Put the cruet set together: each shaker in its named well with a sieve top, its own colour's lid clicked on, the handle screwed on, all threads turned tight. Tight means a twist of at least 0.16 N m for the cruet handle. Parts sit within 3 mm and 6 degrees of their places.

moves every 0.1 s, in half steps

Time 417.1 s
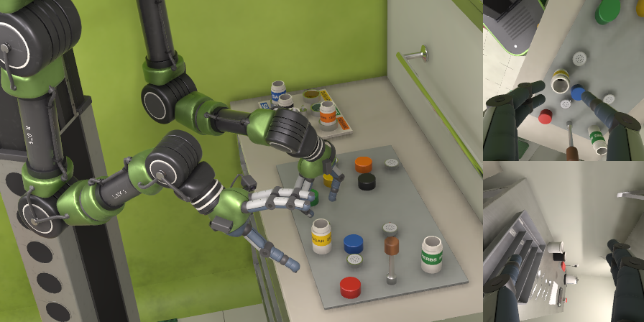C535 R502711500591520464519402492126t500425646i512574647m488574647e384726550 L516778603500600501583499555054t500536645i512464647m488465646e432727648

L494520477
L495512489497502500500
hold
hold
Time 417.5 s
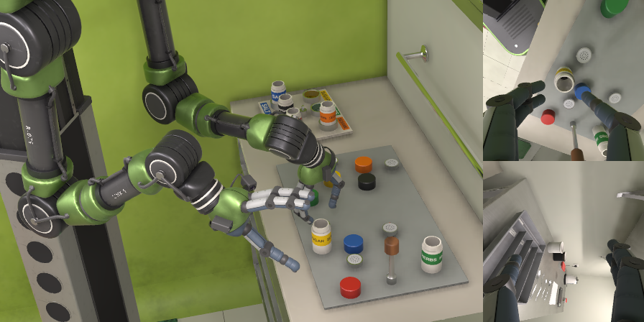C535 R502710500591520464519402492126t500425646i512574647m488574647e384726550 L516780601500600500584500554054t500536645i512464647m488465646e433727647

L497500498500500500500
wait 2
L499524502
L498548506
L498570506
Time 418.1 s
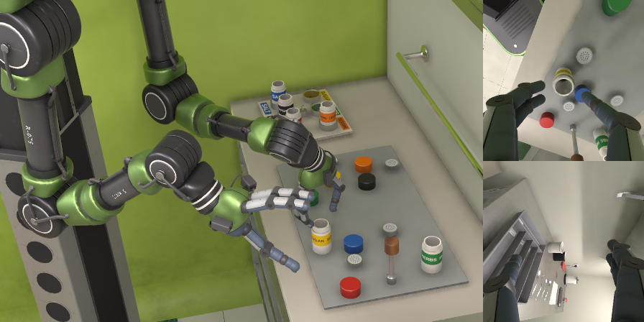C535 R502711500591520464519402492126t500425646i512574647m488574647e384726550 L516784602500600500584500555054t500536645i512464647m488465646e433727647

L496574502t500496500i500505500m500504500
L496564499t500489500i500512500m500511500
L497548498t500488497i500510498m500509499
L497528498t500498500i500503500m500502500
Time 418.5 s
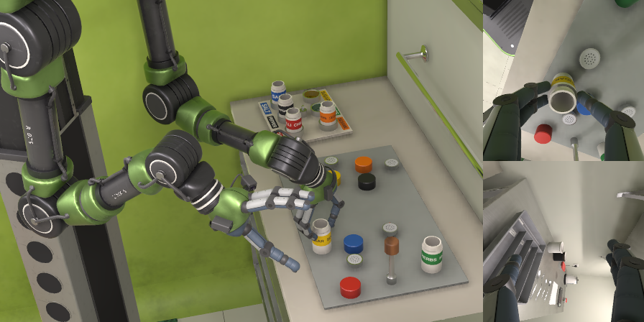C535 R502710500591520464519402492126t500425646i512574647m488574647e384726550 L516794602500600500584500555038t500528645i512473646m488472646e433727647

Lt500497500i500503500m500502500
Lt500478493i500517495m500518495
Lt500461481i500531488m500531489
Lt500456473i500537483m500537484
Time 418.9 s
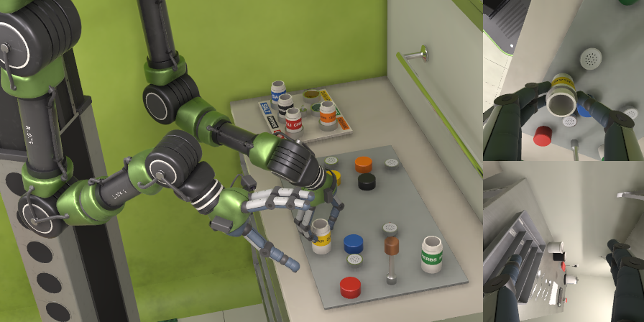C535 R502710500591520464519402492126t500425646i512574647m488574647e384726550 L516795602500600500584500555034t500525644i512474646m488473646e433727647

Lt500459476i500535484m500536485
Lt500461478i500536484
hold
L498488503
L498468513500498500500
